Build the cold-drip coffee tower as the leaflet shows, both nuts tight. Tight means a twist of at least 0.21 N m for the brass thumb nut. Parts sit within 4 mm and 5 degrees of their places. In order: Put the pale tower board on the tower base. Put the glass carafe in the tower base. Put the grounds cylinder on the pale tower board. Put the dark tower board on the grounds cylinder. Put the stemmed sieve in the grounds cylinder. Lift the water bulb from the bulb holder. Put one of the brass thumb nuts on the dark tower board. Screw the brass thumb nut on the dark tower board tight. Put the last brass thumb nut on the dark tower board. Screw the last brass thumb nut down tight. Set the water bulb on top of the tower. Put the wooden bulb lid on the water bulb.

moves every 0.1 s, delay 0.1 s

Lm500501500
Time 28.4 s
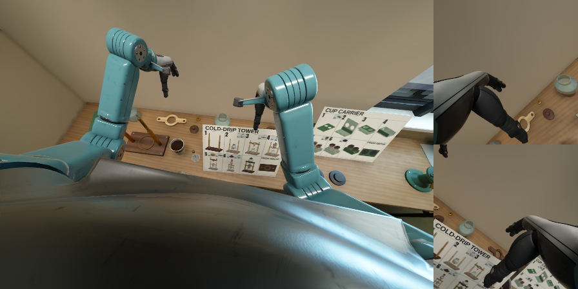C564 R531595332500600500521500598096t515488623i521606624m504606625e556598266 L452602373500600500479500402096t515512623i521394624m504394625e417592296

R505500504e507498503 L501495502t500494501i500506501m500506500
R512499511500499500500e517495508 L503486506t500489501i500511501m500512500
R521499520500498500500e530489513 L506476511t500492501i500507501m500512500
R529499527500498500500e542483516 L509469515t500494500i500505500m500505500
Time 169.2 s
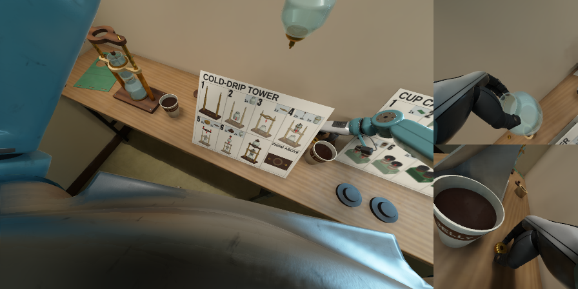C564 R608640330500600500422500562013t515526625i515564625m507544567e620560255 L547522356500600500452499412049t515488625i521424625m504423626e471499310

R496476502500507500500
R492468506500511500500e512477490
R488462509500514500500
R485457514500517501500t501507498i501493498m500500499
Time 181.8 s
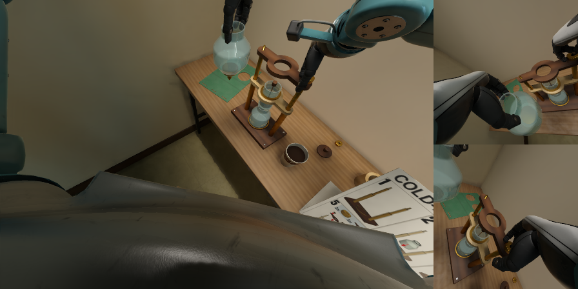C564 R553565335500600500540500592030t515517624i515581626m506543574e609520278 L508546354500600500452500413049t515488625i521424625m504423625e424508321

R508499493i500497500
R508500486i500494500
R508500481
R506501477i500493500
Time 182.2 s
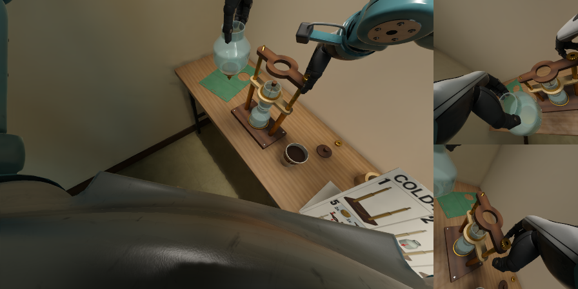C564 R557565331500600501540499592033t515517624i515587626m506543574e612521274 L508546354500600500452500413049t516488625i521424625m504423625e424508321

R503501476i500487499
R497500481i501482499
R493500488i503483499e500495499
R495500495i501494500
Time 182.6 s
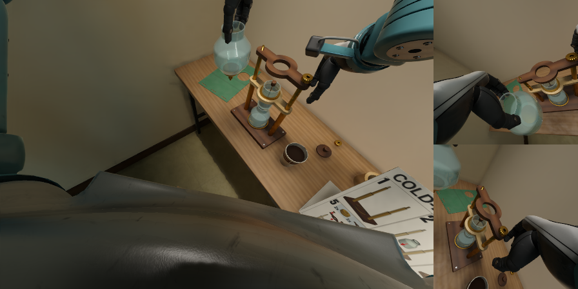C564 R557565324500600501540499592026t515517624i515572625m506543574e615520272 L508546354500600500452500413049t516488625i521424625m504423625e424508322

Ri500502501
Ri499505501
Ri500504500
hold
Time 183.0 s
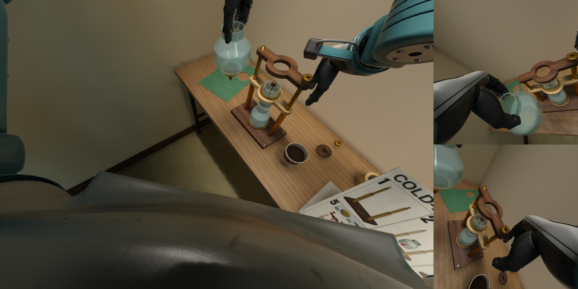C564 R556565323500600500540500592027t515517624i515575625m506543574e614520272 L508546354500600500452500413049t516488625i521424625m504423625e424508322

R498500503i500501500 Lt500480497
R495500507
R492500513
R490500519
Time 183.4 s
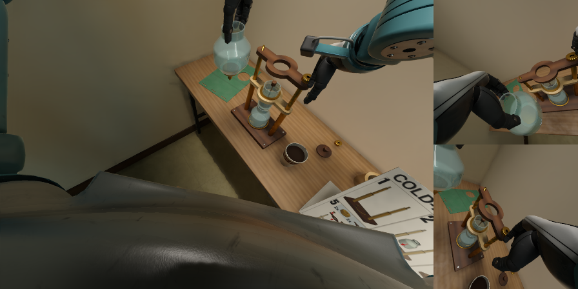C564 R555565326500600500540500592025t515517624i515570625m506543574e612520274 L508545354500600500452500413049t515488625i521424625m504423625e424508322

R492501524i501507501
R497502526i500514502
R503502521i499518502
R507502512i498517501
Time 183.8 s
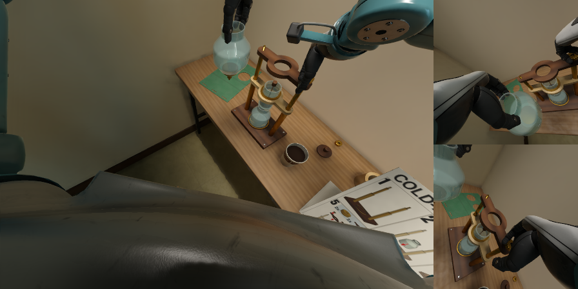C564 R553565334500600500540500592028t515517624i516577626m506543574e609520278 L508546354500600500452500413049t515488625i521424625m504423625e424508321

R507500501i499503500
R508499492i500496500
R508500485
R508500480i500496500
